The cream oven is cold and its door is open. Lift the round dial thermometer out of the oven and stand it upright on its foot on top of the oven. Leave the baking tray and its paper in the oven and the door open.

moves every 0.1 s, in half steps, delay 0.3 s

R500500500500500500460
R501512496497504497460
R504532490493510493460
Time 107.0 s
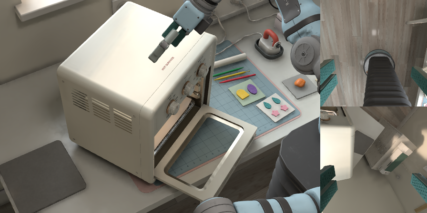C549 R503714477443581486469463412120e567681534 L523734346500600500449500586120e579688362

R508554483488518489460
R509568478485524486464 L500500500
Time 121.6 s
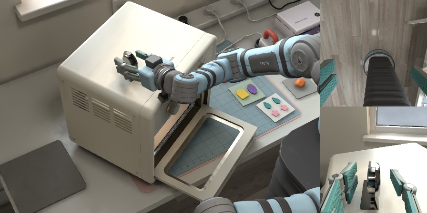C549 R482758513439531573577500564075e554762513 L523734346500600500449500586120e579688362

R500500500
hold
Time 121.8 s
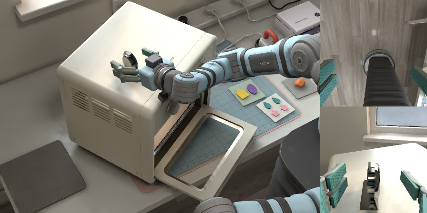C549 R483758513439531573577500564111e554762513 L523734346500600500449500586120e579688362

R503498497
R512492484499498504500
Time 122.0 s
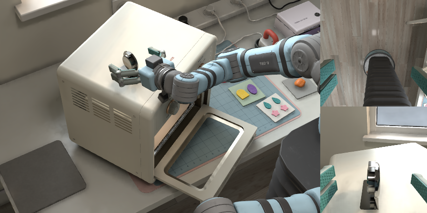C549 R483758513439531573577500564120e554762513 L523734346500600500449500586120e579688362

R523488466499494507500
R535482450498490509500
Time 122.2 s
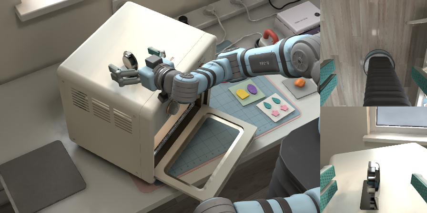C549 R483758513439531573577500564120e554762513 L523734346500600500449500586120e579688362

R541478443496488510500
R543476444495490512500
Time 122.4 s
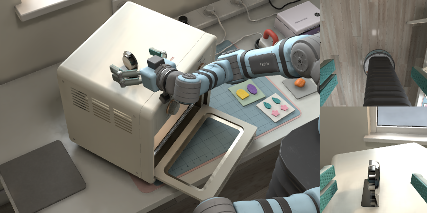C549 R485756509437530571575502566120e555764511 L523734346500600500449500586120e579688362

R542476451493490510500
R534482463495492506500
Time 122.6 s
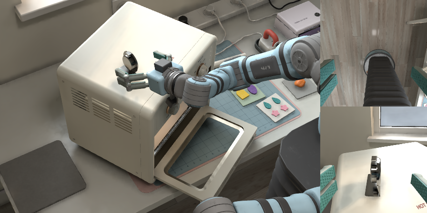C549 R489754503433529568572506569120e557768507 L523734346500600500449500586120e579688362

R526486475496494504500
R514492488
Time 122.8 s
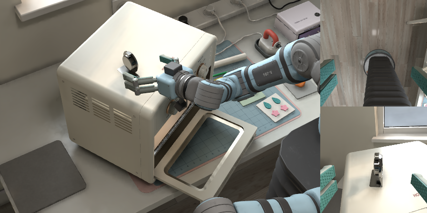C549 R494752498429528564569510572120e560773501 L523734345500600500449500586120e579688362

R504496496
hold
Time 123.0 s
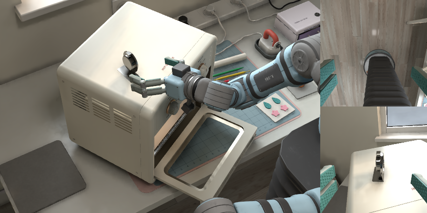C549 R496750495427528562567512573120e561775497 L523734345500600500449500586120e579688362

hold
hold
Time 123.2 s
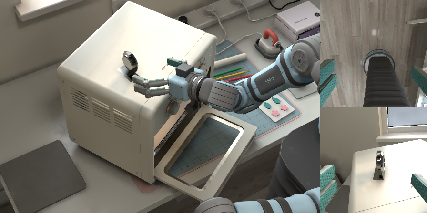C549 R497750494427528562567513573120e561776496 L523734346500600500449500586120e579688362

hold
hold
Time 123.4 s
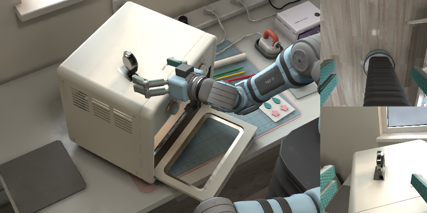C549 R497750494427528562567513573120e561776495 L523734346500600500449500586120e579688362

hold
hold
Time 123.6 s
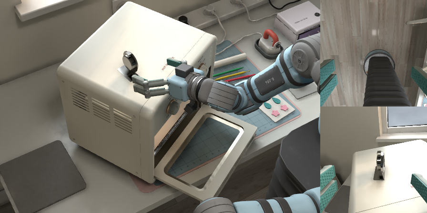C549 R497750494427528562567513573120e561776495 L523734346500600500449500586120e579688362

hold
hold
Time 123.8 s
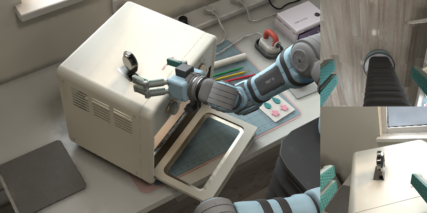C549 R497750494427528562567513573120e561776495 L523734346500600500449500586120e579688362

hold
hold
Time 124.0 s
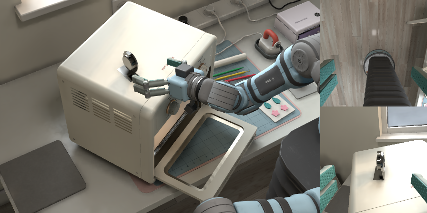C549 R497750494427528562567513573120e561776495 L523734346500600500449500586120e579688362

done
